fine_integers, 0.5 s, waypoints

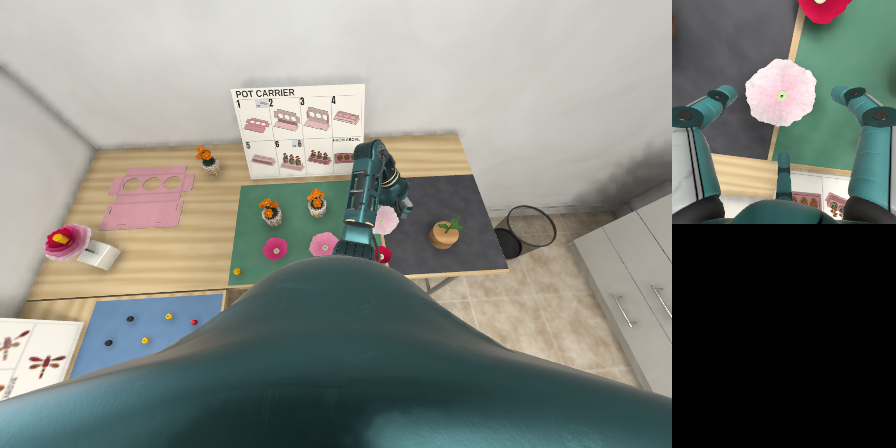R 505 -153 72, 1 1 -100, 26 97 1, 120, tips 0 -68 153, 59 34 152, -59 34 153. Base. Camera 94 0 778, 45 0 -89, -1 -100 0
50514,-15311,7160,4136,31086,96,11987,0,-6833,15264,5895,3404,15248,-5915,3415,15269,0,0,0

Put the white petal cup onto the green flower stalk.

49967,-15758,3141,4025,31200,-20,12022,0,-6846,15262,5953,3371,15244,-5927,3456,15265,11,0,-3
